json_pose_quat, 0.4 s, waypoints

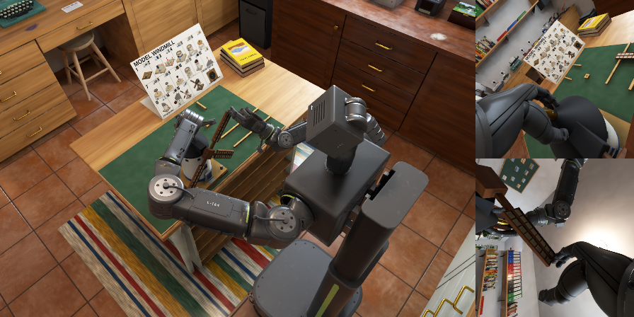R 497 -70 325, 98 -13 12, 0 69 72, 50, tips 12 8 105, 19 71 106, 5 71 106, -9 34 55, -18 33 50. L 591 84 252, 1 0 -100, -94 34 -1, 40, tips 11 -13 104, 20 -64 105, 5 -67 105, -8 -34 53, -18 -33 48. Base. Camera -146 559 1226, 43 -42 -80, -73 -68 -3
{"right": {"position": [0.497, -0.070, 0.325], "rotation": [0.705, 0.302, 0.590, 0.251], "gripper": 0.050, "thumb": [0.012, 0.008, 0.105], "index": [0.019, 0.071, 0.106], "middle": [0.005, 0.071, 0.106], "ring": [-0.009, 0.034, 0.055], "little": [-0.018, 0.033, 0.050]}, "left": {"position": [0.591, 0.084, 0.252], "rotation": [0.004, -0.573, 0.820, -0.005], "gripper": 0.040, "thumb": [0.011, -0.013, 0.104], "index": [0.020, -0.064, 0.105], "middle": [0.005, -0.067, 0.105], "ring": [-0.008, -0.034, 0.053], "little": [-0.018, -0.033, 0.048]}, "base": [0.000, 0.000, 0.000]}

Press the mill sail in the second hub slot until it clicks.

{"right": {"position": [0.498, -0.060, 0.314], "rotation": [0.704, 0.302, 0.591, 0.251], "index": [0.021, 0.070, 0.105], "little": [-0.018, 0.033, 0.049]}, "left": {"position": [0.591, 0.083, 0.243], "rotation": [0.000, -0.573, 0.820, 0.001], "gripper": 0.025, "thumb": [0.013, -0.023, 0.104], "index": [0.019, -0.060, 0.105], "middle": [0.005, -0.062, 0.105], "little": [-0.018, -0.033, 0.047]}}
